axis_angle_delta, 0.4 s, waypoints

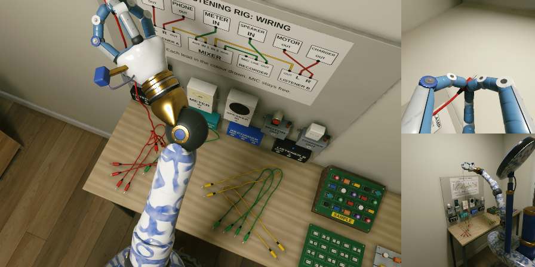R 525 192 847, 51 78 37, 62 -63 47, 5, tips 0 -12 133, 5 3 128, -11 8 133. Base. Camera 199 -103 1282, 35 13 -93, 38 -92 1

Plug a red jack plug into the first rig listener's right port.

position: -0.1 0.0 -0.4; rotation: 0.82 -0.58 -0.05 0.5; gripper: 0.0; thumb: 0.0 0.7 -0.6; index: -0.1 0.0 0.1; middle: 0.8 -0.8 -0.8
